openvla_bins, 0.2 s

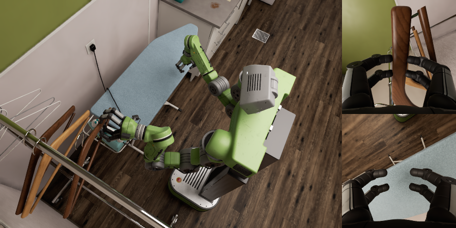R 98 -312 1614, -10 46 88, -85 42 -32, 43, tips 18 -30 130, 18 29 130, -18 30 131, -18 -30 131. L -278 32 911, -97 -23 3, -17 80 57, 25, tips 17 22 129, 18 -19 129, -18 -20 129, -18 21 129. Camera 2257, 10 -46 -88

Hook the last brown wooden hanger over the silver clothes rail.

128 128 128 128 128 128 87 128 128 128 128 128 128 128 128 128 128 128 128 123 130 107 128 131 129 20 128 128 128 127 127 129 128 128 128 128 128 128
